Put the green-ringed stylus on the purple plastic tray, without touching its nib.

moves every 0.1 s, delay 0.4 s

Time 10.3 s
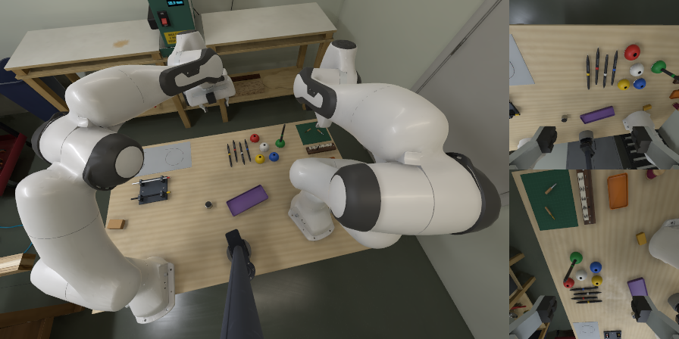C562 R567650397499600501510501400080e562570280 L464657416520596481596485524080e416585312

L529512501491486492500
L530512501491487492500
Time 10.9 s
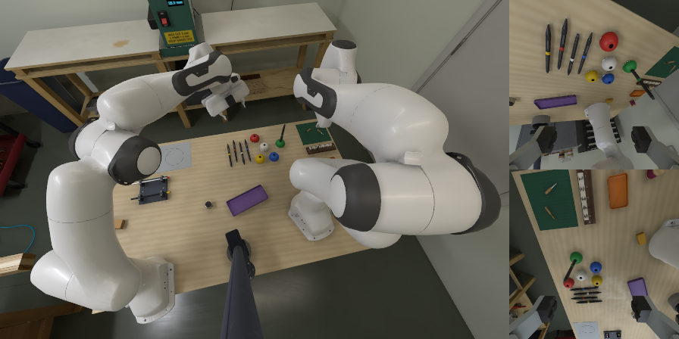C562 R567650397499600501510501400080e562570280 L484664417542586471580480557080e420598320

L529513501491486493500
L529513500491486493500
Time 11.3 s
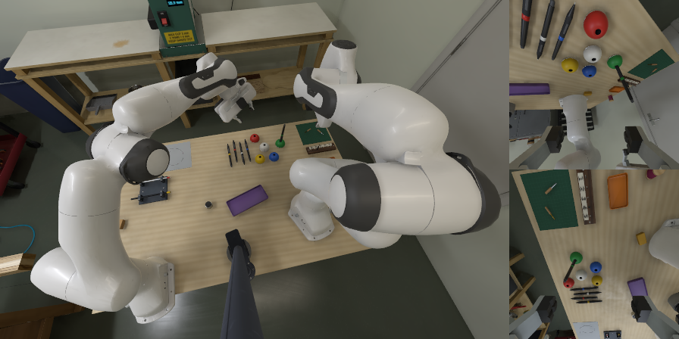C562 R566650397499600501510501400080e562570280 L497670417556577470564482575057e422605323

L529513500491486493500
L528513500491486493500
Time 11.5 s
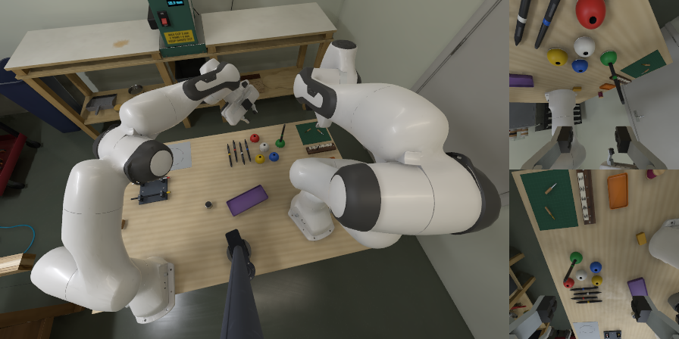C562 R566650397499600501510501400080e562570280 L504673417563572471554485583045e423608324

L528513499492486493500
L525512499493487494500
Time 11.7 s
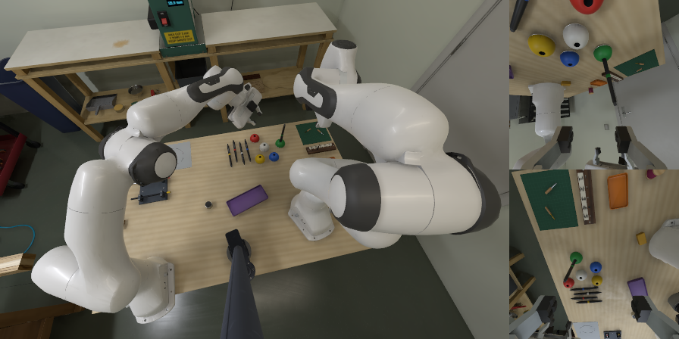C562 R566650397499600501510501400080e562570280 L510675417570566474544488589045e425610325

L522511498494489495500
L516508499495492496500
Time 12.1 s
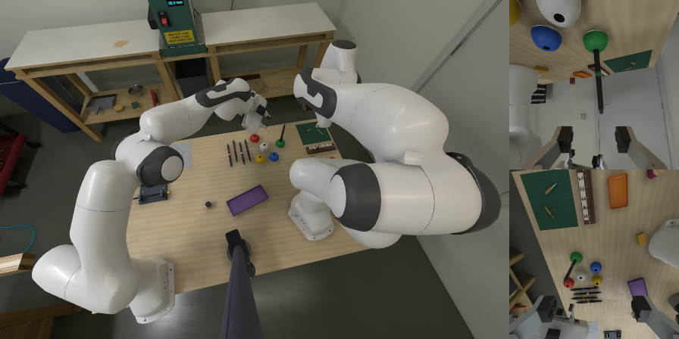C562 R567650397499600501510501400080e562570280 L523681417581555482523498597045e429616325

hold
L500501500
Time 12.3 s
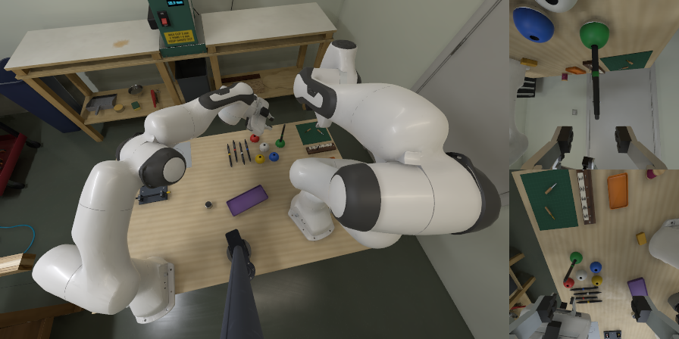C562 R566650397499600501510501400080e562570280 L527683417584551485516502599045e430617325

hold
hold
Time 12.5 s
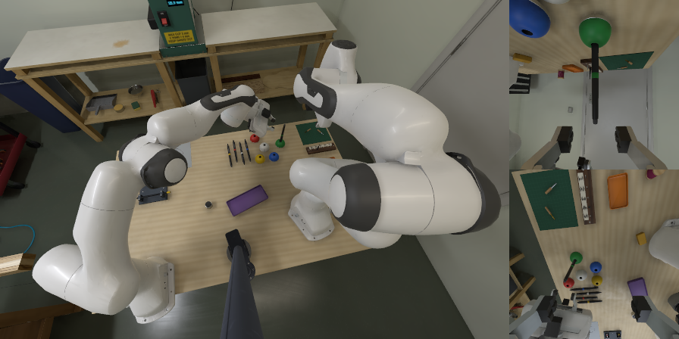C562 R567650397499600501510501400080e562570280 L529684417586549487513503599045e431619325

L502501500
L507504500
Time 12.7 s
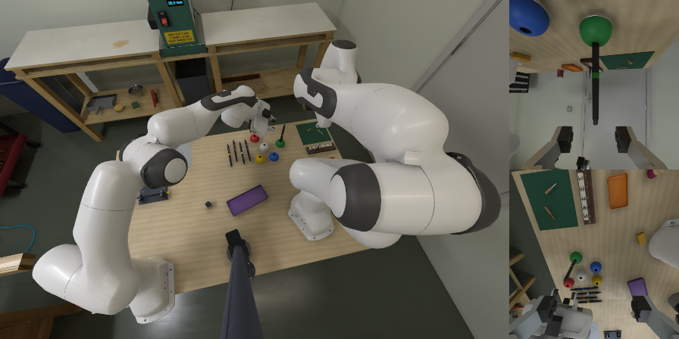C562 R567650397499600501510501400080e562570280 L529684416586549487512504599045e431619325

L513508499
L519511498
L521511497501499500500
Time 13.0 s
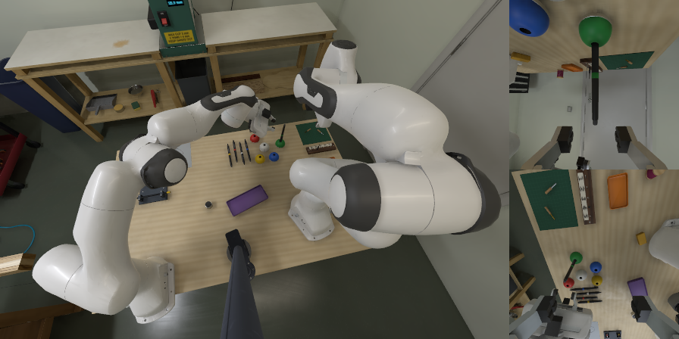C562 R567650397499600501510501400080e562570280 L529684417586549488512504599045e431619325

L518510498
L512506499
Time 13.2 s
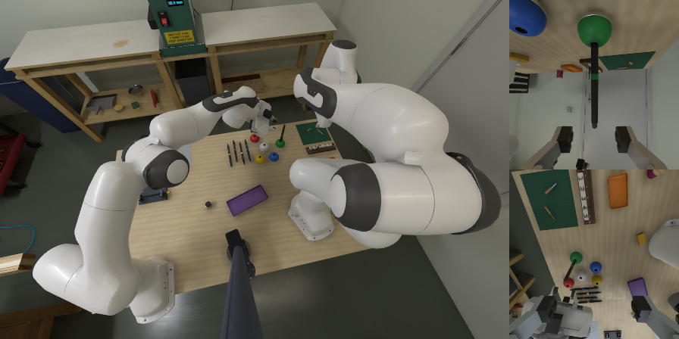C562 R566650397499600501510501400080e562570280 L531686416586549487513504599045e432620325

L508505499500500500500
L505502499
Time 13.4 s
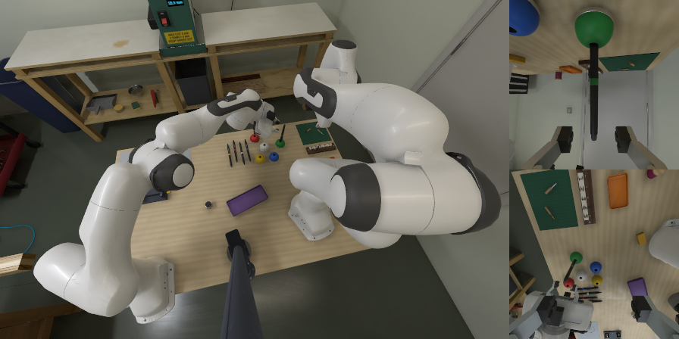C562 R566650397499600501510501400080e562570280 L536688416586550487513504599045e434625325

L502501499
hold
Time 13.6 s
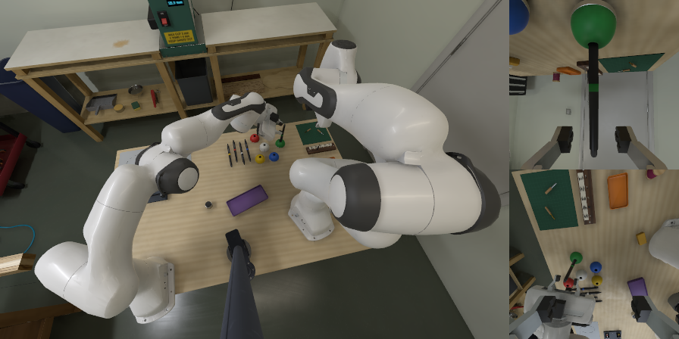C562 R566650397499600501510501400080e562570280 L539690416586550488512503599045e437628324

L500500500500500500460
L500500500500500500460
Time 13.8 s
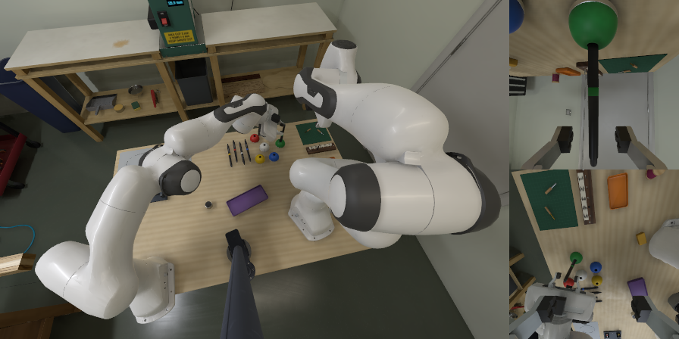C562 R567650397499600501510501400080e562570280 L541691415586550488512503599045e438631324

L500500500500500500460
L500500500500500500466
hold
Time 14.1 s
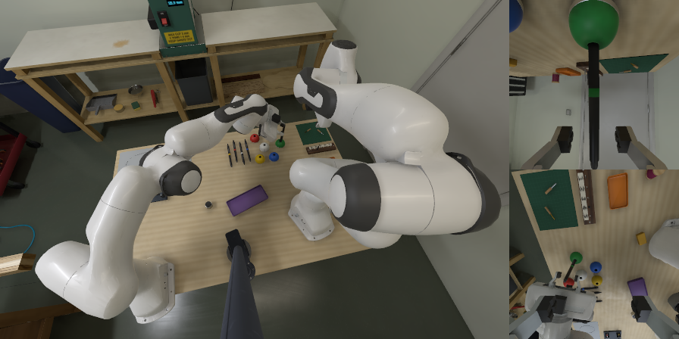C562 R567650397499600501510501400080e562570280 L541691415586550488512503599045e439631324

hold
hold
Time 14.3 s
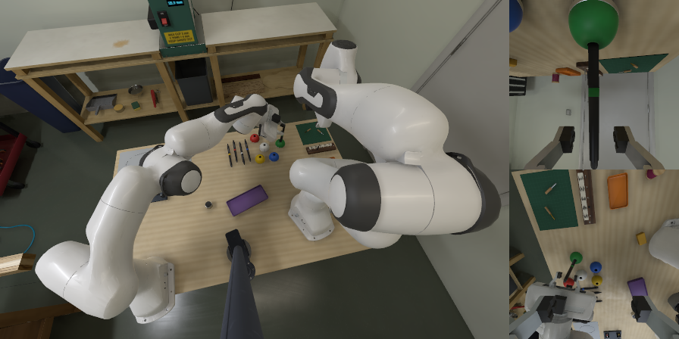C562 R567650397499600501510501400080e562570280 L541691415586550488512503599034e439631324

L500498500
L500493500
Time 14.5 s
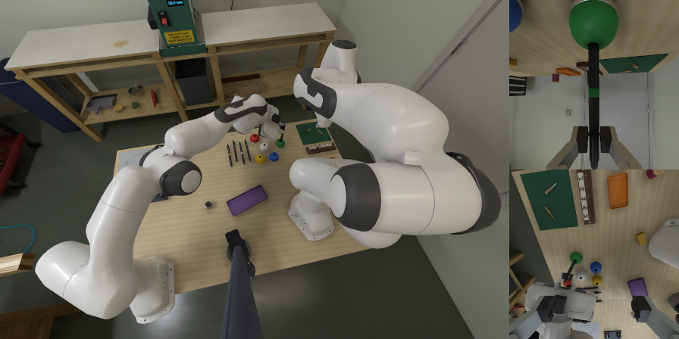C562 R566650397499600501510501400080e562570280 L541691415586550488512503599010e439631324

L500486501
L500481501
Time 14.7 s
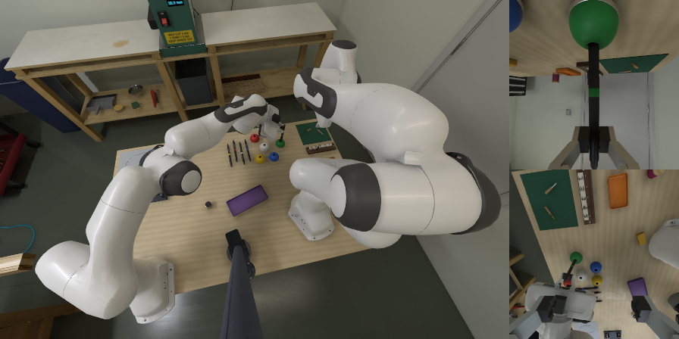C562 R566650397499600501510501400080e562570280 L541691415586550488512503599009e439631324

L501479500
L501479500
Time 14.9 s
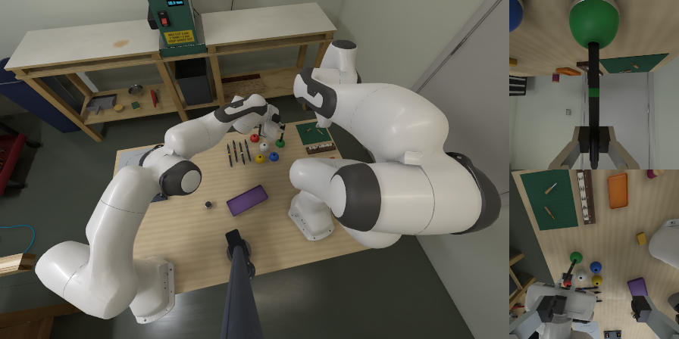C562 R566650397499600501510501400080e562570280 L541691415586550488512503599009e439631324

L500481500
L500487500
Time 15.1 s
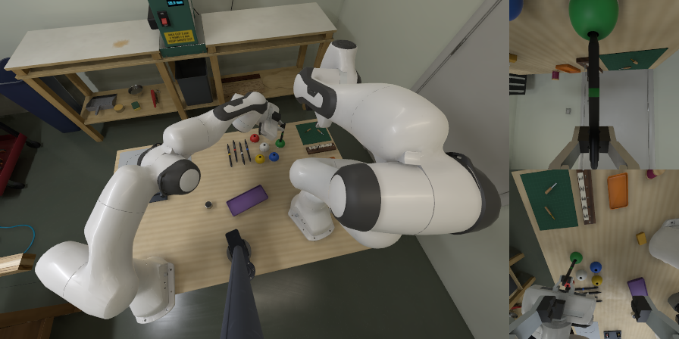C562 R567650397499600501510501400080e562570280 L541687415586550488512503599009e438629324

L500494500
hold
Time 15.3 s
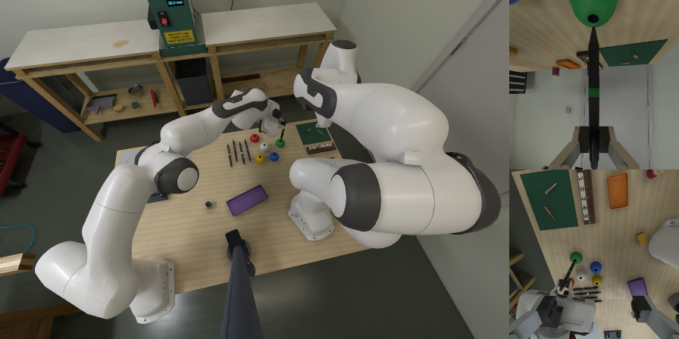C562 R567650397499600501510501400080e562570280 L541682415586550488512503599009e438626324

hold
hold
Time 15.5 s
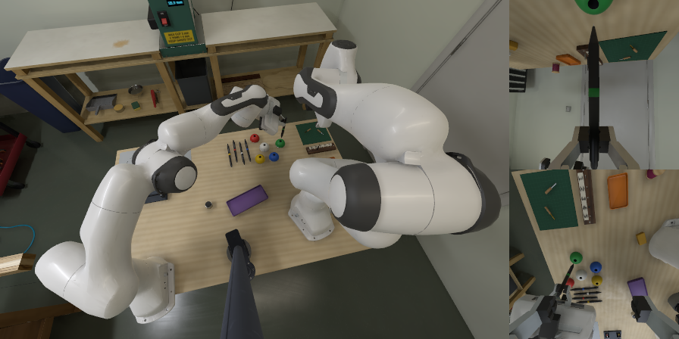C562 R567650397499600501510501400080e562570280 L541678416586550488512503599009e437624323

hold
L498499496502502500500
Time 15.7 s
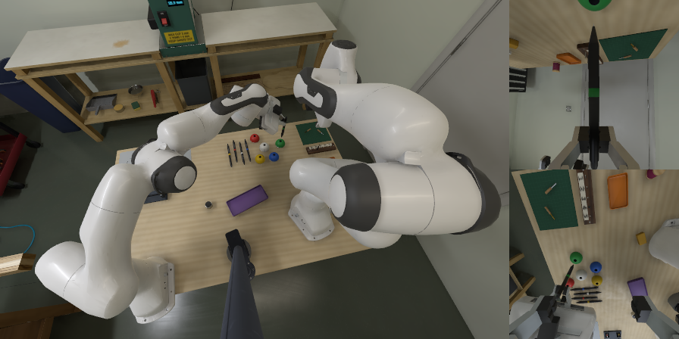C562 R567650397499600501510501400080e562570280 L541678415586550488512503599009e437623323

L496497492504505501500
L492495487508508502500
L489495481511511502500
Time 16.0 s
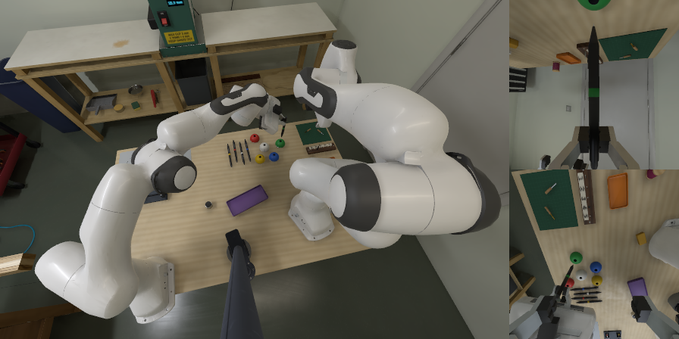C562 R567650397499600501510501400080e562570280 L541677416586550488512503599009e437623323

L486495478512512503500
L486496477512513503500e493470491
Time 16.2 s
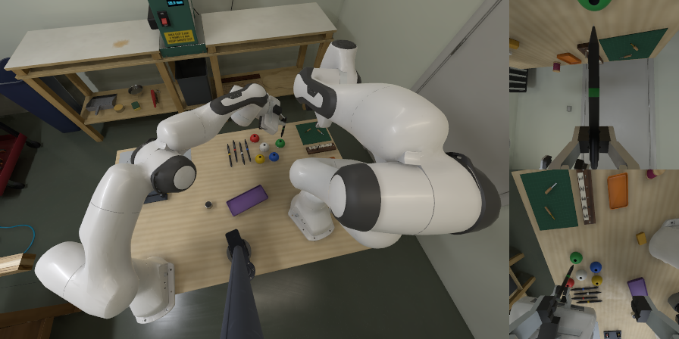C562 R567650397499600501510501400080e562570280 L541678415586550488513502599009e437622323

L486497477512514503500
L486499477512514504500
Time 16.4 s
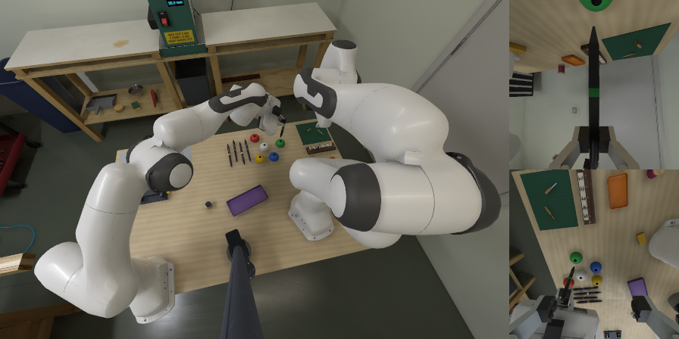C562 R567650397499600501510501400080e562570280 L540676412584552486519496598009e435617323

L486500477513513503500
L486500476513514503500
